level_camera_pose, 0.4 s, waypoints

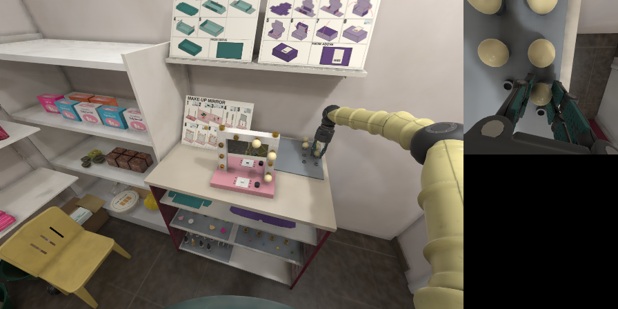R 481 633 795, -5 100 -7, 83 0 -56, 32. Base. Camera 676, 0 63 78, 100 0 0
R620658449495600493583500444032 B500500500

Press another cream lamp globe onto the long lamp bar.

R617650446498600496584500446022
